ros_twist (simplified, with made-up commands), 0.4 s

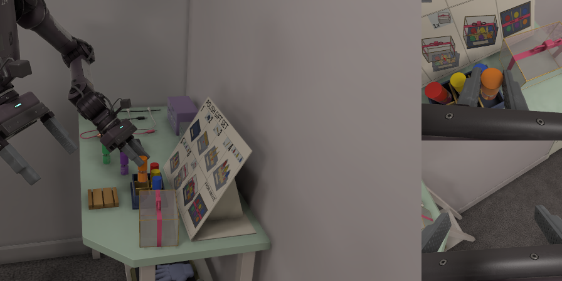R 408 -402 368, 67 -13 -73, -19 -98 0, 110. L 478 48 148, 73 -19 -65, -25 -97 0, 27. Base. Camera 701 -1079 741, -2 91 -42, 100 5 6

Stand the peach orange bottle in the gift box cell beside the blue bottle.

right_twist: {linear: {x: -0.001, y: 0.001, z: 0.001}, angular: {x: 0.00, y: 0.00, z: 0.00}}
right_gripper: {position: 0.110}
left_twist: {linear: {x: 0.002, y: -0.012, z: -0.061}, angular: {x: 0.00, y: 0.00, z: 0.00}}
left_gripper: {position: 0.023}
cmd_vel: {linear: {x: 0.000, y: 0.000}, angular: {z: 0.000}}
